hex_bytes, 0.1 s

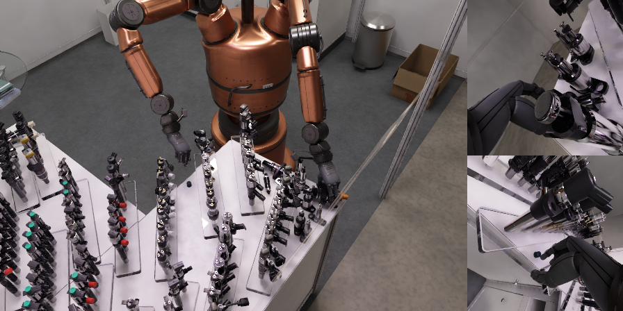R -216 1047 909, -14 98 -11, 64 1 -77, 14, tips 12 21 104, 13 58 106, 5 36 62, -8 34 55. L 279 1082 777, 7 98 -16, -38 18 91, 57, tips 20 -2 105, 19 -77 105, 5 -66 105, -8 -36 47. Camera 1884, -2 75 66, 100 3 0

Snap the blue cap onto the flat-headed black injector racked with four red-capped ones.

7EC858838800800800D178008008008008008008008008008008008007FF80081380080080074C80090782D80077380680578C821800800800
